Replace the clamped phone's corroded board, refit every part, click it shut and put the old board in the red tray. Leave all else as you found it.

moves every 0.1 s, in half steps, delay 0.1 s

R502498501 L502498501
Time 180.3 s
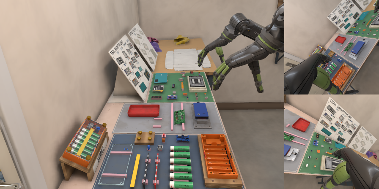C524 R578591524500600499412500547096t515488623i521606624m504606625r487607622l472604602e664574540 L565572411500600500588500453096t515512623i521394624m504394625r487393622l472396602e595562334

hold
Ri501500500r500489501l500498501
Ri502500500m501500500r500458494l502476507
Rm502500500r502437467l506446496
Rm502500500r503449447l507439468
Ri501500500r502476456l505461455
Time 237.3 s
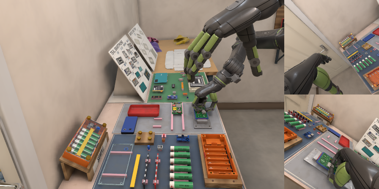C524 R555625469489598485401490506002t517534606i518559608m506543571r490540563l479540557e625570540 L534538354500600500599500488096t515512623i521394624m504394625r487393622l472396602e589528293

hold
hold
hold
R502500501
hold
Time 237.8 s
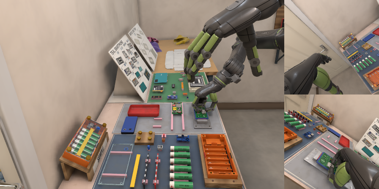C524 R555625469489598485401490506002t517534605i518559608m506543571r490540563l479540557e625570540 L534538354500600500599500488096t515512623i521394624m504394625r487393622l472396602e589528293

hold
hold
Rt500500501
Rt499500500i500499500
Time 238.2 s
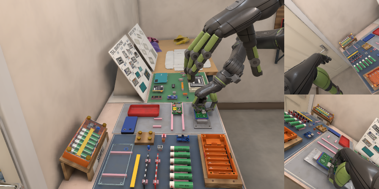C524 R555625469489598485401490506002t517534605i518559608m506543571r490540563l479540557e625570540 L534538354500600500599500488096t515512623i521394624m504394625r487393622l472396602e589528293

Rt500498500i500502500
Rt500496501i500504500
hold
Rt500498500
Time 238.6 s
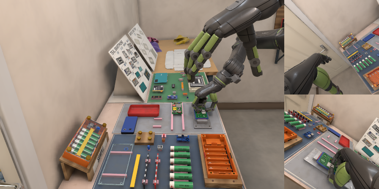C524 R555625469489598485401490506004t517533605i518561608m506543571r490540563l479540557e625570540 L534538354500600500599500488096t515512623i521394624m504394625r487393622l472396602e589528293

R503496499t500498500
R503488499
R502486501m500500501r500500501l500500501
R502490501t500500501m500500502r500500502
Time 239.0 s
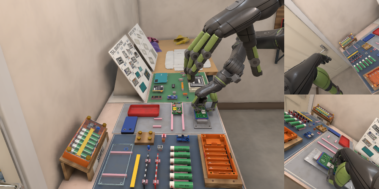C524 R555624469489598485401490506008t517531605i518563608m506543571r490540563l479540557e625569540 L534538354500600500599499488096t515512623i521394624m504394625r487393622l472396602e589528293

Rm500500503l500500502
Rr500500502
hold
R494496506t501501499i500498499l500499501
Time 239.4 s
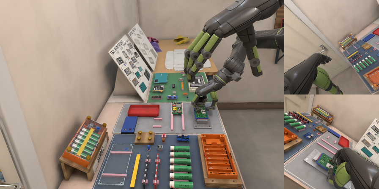C524 R555623469489598485401490506008t517531606i518563608m506543573r490540565l479540559e625569540 L534538354500600500599500488096t515512623i521394624m504394625r487393622l472396602e589528293

R479490514501502498500m500500499r500500499l500499499
R459488529499506496500t500501500m500501500r499500500l500499500
R439492541500508494500i500500501m500500501r500500501l501500501
R425496552500510494500r500500501
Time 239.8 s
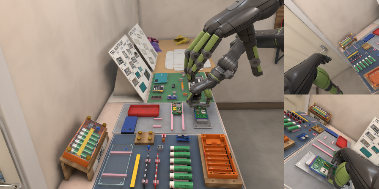C524 R549622474491599485401493509006t518532606i518562607m506544573r490540565l478539559e624568540 L534538354500600500599500488096t515512623i521394624m504394625r487393622l472396602e589528293

R420498552498510493500m500500501e467490492
R427504550500510494500
R441512540502508494500
R460520527501506496500
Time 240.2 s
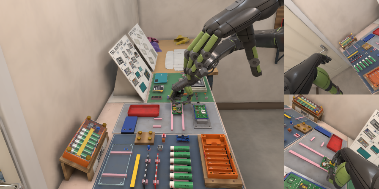C524 R531624485496599485401499516006t517532606i518562608m506543574r490540566l479539560e616567538 L534538354501600500599499488096t515512623i521394624m504394625r487393622l472396602e589528293

R477522518
R491518508
R499508502
R502500501
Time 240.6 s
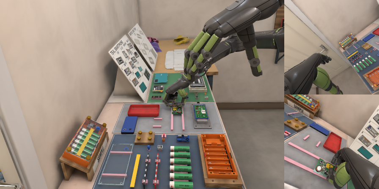C524 R527627488497599486402499518006t517532606i518562608m506543574r490540566l479539560e614568537 L534538354500600500599500488096t515512623i521394624m504394625r487393622l472396602e589528293

hold
hold
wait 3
R503504499
R503510499
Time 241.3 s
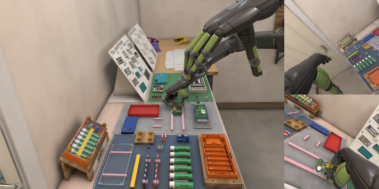C524 R527627488496599486402499518006t517532606i518562608m506543574r490540566l479539560e614569537 L534538354500600500599500488096t515512623i521394624m504394625r487393622l472396602e589528293

R502508501
hold
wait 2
R502498501499500497500t500505501i500495500
R500500500499500496500
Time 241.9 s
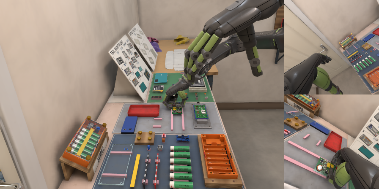C524 R527629488497599485402499518006t518532606i518562608m506543574r490540566l479539560e614569536 L534538354500600500599500488096t515512623i521394624m504394625r487393622l472396602e589528293

R500500500499500497500t500504500i500495499
R503498499t500499499i500499499
Ri500499499m500500498r500500498l500500499
Rm500500497l500500498
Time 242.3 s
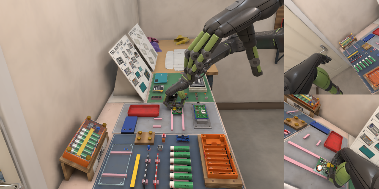C524 R527629488499599485402501518002t517534607i518559608m506543574r490540566l479539560e614569536 L534538354500600500599500488096t515512623i521394624m504394625r487393622l472396602e589528293

Rt500501499i500498499r500500497
Rm500500498l500500498
hold
R502492501
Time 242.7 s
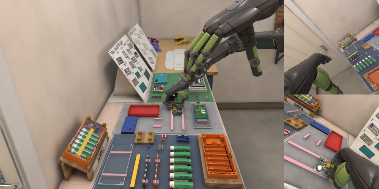C524 R527629488499599485402501518003t517534606i518558608m506544571r490540563l479539557e614569536 L534538354500600500599500488096t515512623i521394624m504394625r487393622l472396602e589528293

R502488501
R500490500
hold
hold
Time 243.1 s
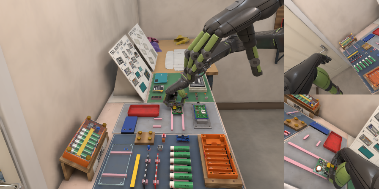C524 R527628488498599485402501518003t517534606i518558608m506544571r490540563l479539557e614569536 L534538354500600500599500488096t515512623i521394624m504394625r487393622l472396602e589528293

R503498499
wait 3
R516480490501500498500
R533464477503500497500
R556468457506500494500
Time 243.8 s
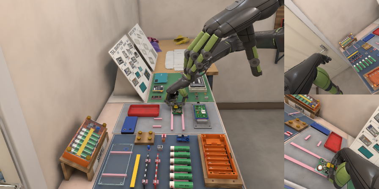C524 R531624485500599486402502518003t517534606i518558608m506544571r490540563l479539557e615567537 L534538354501600500599499488096t515512623i521394624m504394625r487393622l472396602e589528293

R575482442507500490500
R579492437507500490500
R570498445507500492500
R550506461504500493500
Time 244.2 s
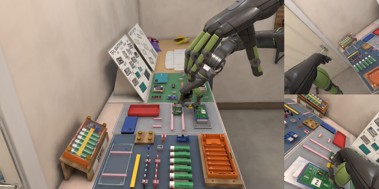C524 R547622473506599491402508518003t517534606i518558608m506544571r490540563l479539557e613568536 L534538354500600500599500488096t515512623i521394624m504394625r487393622l472396602e589528293

R528512477
R513508492501498498500
R505502497501498498500
hold
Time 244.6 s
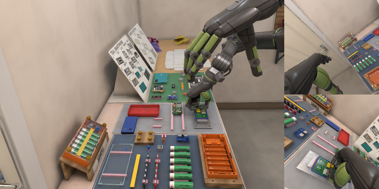C524 R550624470508599492402509518003t517534606i518558608m506544571r490540563l479539557e612569535 L534538354501600500599499488096t515512623i521394624m504394625r487393622l472396602e589528293

hold
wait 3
R502498501499500497500
R501500503499500496500
R500502500
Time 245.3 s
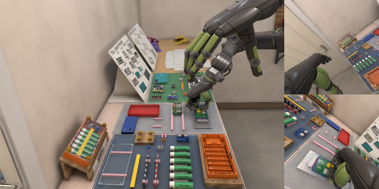C524 R550624470510599492402511518003t517534606i518558608m506544571r490540563l479539557e611569535 L534538354500600500599500488096t515512623i521394624m504394625r487393622l472396602e589528293

R502504501
R502502501
hold
R503498497
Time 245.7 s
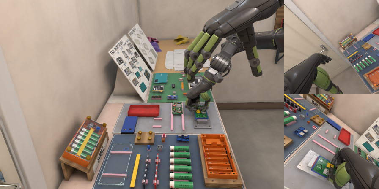C524 R550625470511599492402512518003t517534606i518558608m506544571r490540563l479539557e611569535 L534538354500600500599500488096t515512623i521394624m504394625r487393622l472396602e589528293

R501498496498502499500
R501500498491502501500
R502502501487500502500
R501500503491500501500
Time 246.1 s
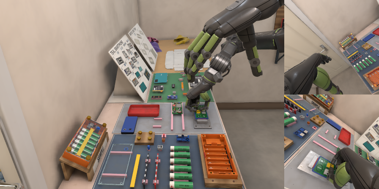C524 R550625470510599489402512518002t517534606i518558608m506544571r490540563l479539557e612569535 L534538354500600500599500488096t515512623i521394624m504394625r487393622l472396602e589528293

R499500502
R499500502499500504500
R502500501500500506500
hold
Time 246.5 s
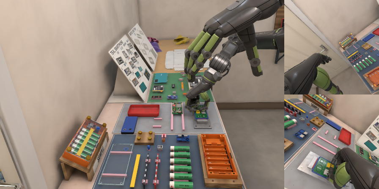C524 R550625470508599485402511518002t517533606i518558607m506544571r490540563l479539557e614570536 L534538354500600500599500488096t515512623i521394624m504394625r487393622l472396602e589528293

hold
hold
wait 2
Rt500501500i500499500
Rt499500500i500499500
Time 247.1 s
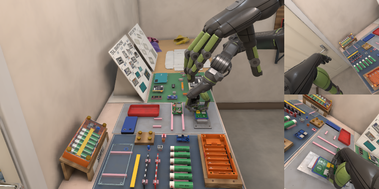C524 R550625470507599485402510518003t517533606i518558607m506544571r490540563l479539557e615570536 L534538354500600500599500488096t515512623i521394624m504394625r487393622l472396602e589528293

Rt500498500i500502500
Rt500496500i499504500
hold
Rt500498500
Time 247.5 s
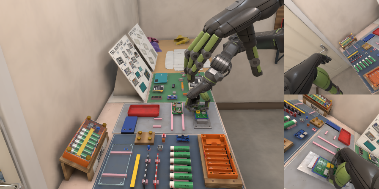C524 R550625470507599485402510518007t517530606i518561607m506544571r490540563l479539557e615570536 L534538354500600500599500488096t515512623i521394624m504394625r487393622l472396602e589528293

Ri500501500
Ri500501500
R502494501
R502488501
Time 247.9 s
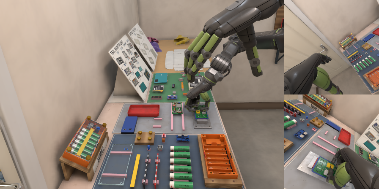C524 R550625470507599485402510518008t517530606i518562607m506544571r490540563l479539557e615569536 L534538354500600500599500488096t515512623i521394624m504394625r487393622l472396602e589528293

R500486500i500501500m500500501r500500501l500500501
Rm500500502r500500502l500500502
hold
Rm500500502r500500502
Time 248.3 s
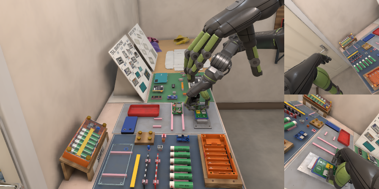C524 R550624470507599485402510518009t517530606i518563607m506543572r490540565l479539558e614569537 L534538354500600500599500488096t515512623i521394624m504394625r487393622l472396602e589528293

Rm500500502l500500501
R496494511499500502500t500499500i499502500
R485488529498498506500
R467488550496496511500
R452494573495496515500
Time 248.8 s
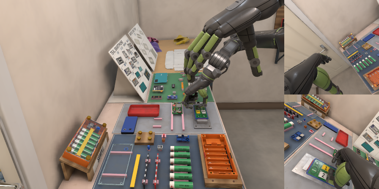C524 R547622474504599484402507516010t517529606i517565607m506543574r490540566l478539559e616568538 L534538354500600500599500488096t515512623i521394624m504394625r487393622l472396602e589528293

R447502582495496517500
R450512577497496516500
R465520558498496512500
R481524534498498508500
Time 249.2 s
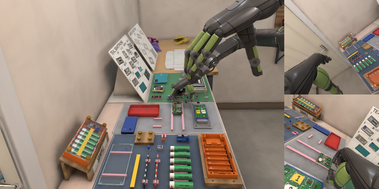C524 R535624490494598482401496513011t517529606i517565607m506543574r490540566l478539559e624566540 L534538354500600500599500488096t515512623i521394624m504394625r487393622l472396602e589528293

R491520514
hold
hold
R503496499
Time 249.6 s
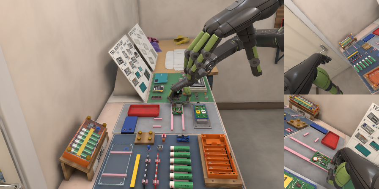C524 R533627493492598480401494513011t517529606i517565607m506543574r490540566l478539559e625567541 L534538354500600500599500488096t515512623i521394624m504394625r487393622l472396602e589528293

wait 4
R500502500
R500506500
R502508501
R502506501
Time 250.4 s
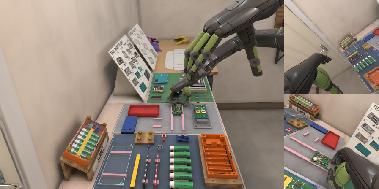C524 R533628494492598480401494513011t517529606i517565607m506543574r490540566l478539559e625567540 L534538354500600500599500488096t515512623i521394624m504394625r487393622l472396602e589528293

hold
hold
hold
Rt501499501
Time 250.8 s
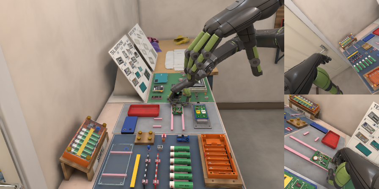C524 R533629494492598480401494513010t517529606i517565607m506543574r490540566l478539559e625567540 L534538354500600500599500488096t515512623i521394624m504394625r487393622l472396602e589528293

Ri500500501
hold
R503500499
Rt500505500i500495500
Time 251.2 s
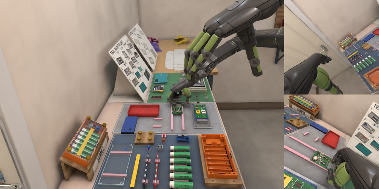C524 R533629494492598480401494513011t518529606i518565608m506543574r490540566l478539559e625567540 L534538354500600500599500488096t515512623i521394624m504394625r487393622l472396602e589528293

hold
hold
Rt500500499i500498499
Rm500500498r500500498l501500499
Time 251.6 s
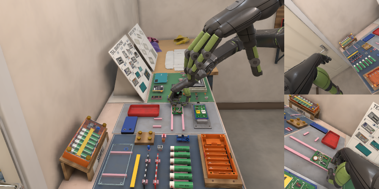C524 R533629494491598481401494513008t518531607i518563609m506543574r490540566l478539559e625567540 L534538354500600500599500488096t515512623i521394624m504394625r487393622l472396602e589528293

Rm500500497l501500498
Ri500499499r500500498
hold
hold
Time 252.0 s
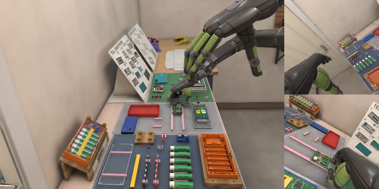C524 R533629494492598481401494513009t518530606i518563608m507543571r490540564l479539558e625567540 L534538354500600500599499488096t515512623i521394624m504394625r487393622l472396602e589528293

Rt500501500m500500499r500501499l500500499
R502498501
R502496501
R502492501
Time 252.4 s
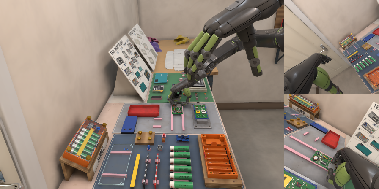C524 R533629494492598480401494513008t518530606i518563607m507543570r490541563l479539557e625567540 L534538354500600500599500488096t515512623i521394624m504394625r487393622l472396602e589528293

R503490499
R501490498i500498500
hold
Rt500501499
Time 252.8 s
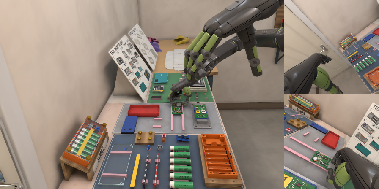C524 R533628494492598480401494513008t518530606i518563608m507543570r490541563l479539557e625567540 L534538354500600500599500488096t515512623i521394624m504394625r487393622l472396602e589528293

R502496501
hold
hold
hold
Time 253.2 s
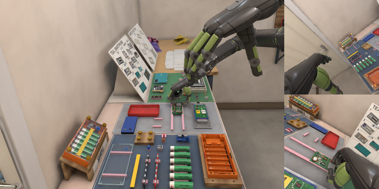C524 R533627494492598480401494513008t518530606i518563608m507543570r490541563l479539557e625567541 L534538354500600500599500488096t515512623i521394624m504394625r487393622l472396602e589528293

hold
R514480488
R531464474503500499500
R556468457506500495500
R575484442506498494500e508490502
R579492437504498493500
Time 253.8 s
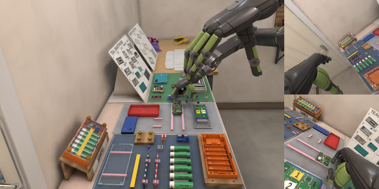C524 R540623488493598482401495513008t518530606i518563608m507543570r490541563l479539557e627565541 L534538354501600500599499488096t515512623i521394624m504394625r487393622l472396602e589528293

R570498445504498493500
R550508461
R528512479501500496500
R513508492
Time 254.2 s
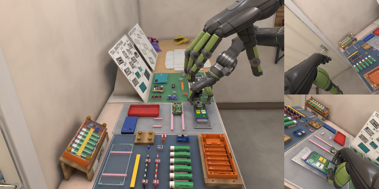C524 R555623477498599486401499511008t518530606i518563608m507543570r490541563l479539557e627566541 L534538354500600500599500488096t515512623i521394624m504394625r487393622l472396602e589528293

hold
hold
R501498498
hold
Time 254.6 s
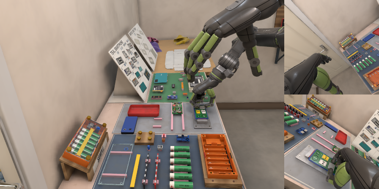C524 R556624476499599486401500512008t518530606i518563608m507543570r490541563l479539557e627566541 L534538354500600500599500488096t515512623i521394624m504394625r487393622l472396602e589528293

hold
hold
R502500501504500501500
R503500499
R503502499
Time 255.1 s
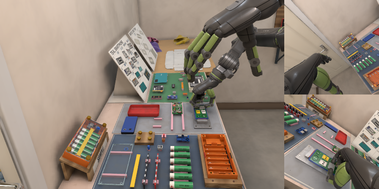C524 R556624476498599487401500512008t518530606i518563608m507543570r490541563l479539557e626566541 L534538354500600500599500488096t515512623i521394624m504394625r487393622l472396602e589528293

R503502499502498501500
hold
R503498499500500500500
hold
R501498496
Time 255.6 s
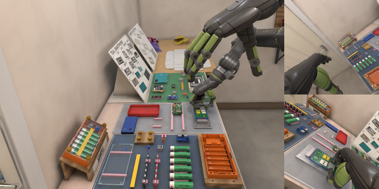C524 R556625476498599488401499511008t518530606i518563608m507543570r490541563l479539557e626567541 L534538354500600500599500488096t515512623i521394624m504394625r487393622l472396602e589528293

R501500498494500500500
R502500501487500502500
R501500503489502501500
R499500502496502501500
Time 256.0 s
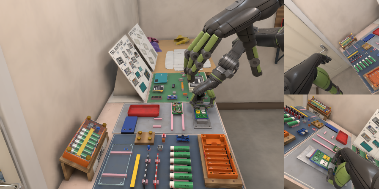C524 R556625475497598482401499511008t518530606i518563608m507543570r490541563l479539557e628566541 L534538354500600500599500488096t515512623i521394624m504394625r487393622l472396602e589528293

R499500502500500506500
R502502501501500511500
R503500499501500509500
hold
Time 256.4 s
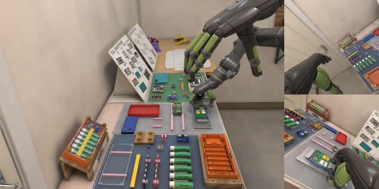C524 R555625475492598482401494512008t518530606i518563608m507543570r490541563l479539557e630566542 L534538354500600500599500488096t515512623i521394624m504394625r487393622l472396602e589528293

hold
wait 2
Ri500499499
Rt501500500i500499500
Rt500498500i500502500
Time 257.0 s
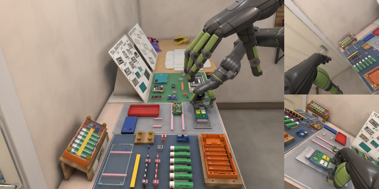C524 R555625475492598482401494512008t518530606i518563608m507543570r490541563l479539557e630566542 L534538354500600500599500488096t515512623i521394624m504394625r487393622l472396602e589528293

Rt500496501i500504500
Rt499497500
hold
Ri499501500
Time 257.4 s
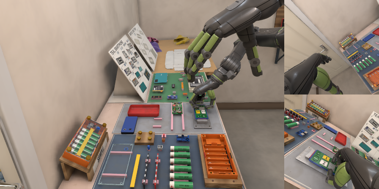C524 R555625475492598482401494512013t518527606i517567608m507543570r490541563l479539557e630566542 L534538354500600500599500488096t515512623i521394624m504394625r487393622l472396602e589528293

hold
R502496501
R502488501
R502486501m500500501r500500501l500500501
Rm500500502r500500502l500500502
Rm500500503
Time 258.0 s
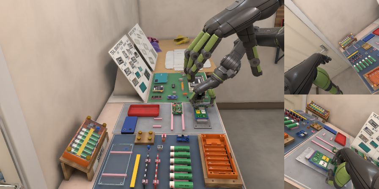C524 R555623475492598482401494512013t518527606i517567608m507543571r491541563l479539557e630566542 L534538354500600500599500488096t515512623i521394624m504394625r487393622l472396602e589528293

Rr500500502l500500502
Rm500500502
R494494505498500499500t500505500i501495500
R479490514496502499500
R459488531496504499500i501495500
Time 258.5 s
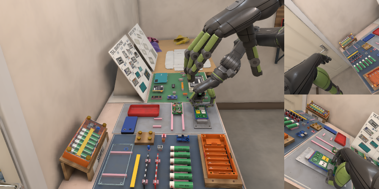C524 R554623476492598481401494512010t517529606i518565608m507543574r491541566l479539559e630565542 L534538354500600500599500488096t515512623i521394624m504394625r487393622l472396602e589528293

R438494543494506498500i500497500
R426498554492508498500t500501500i500498500
R423498557490510497500t500501500
R429504551492508498500t500499499i500498499
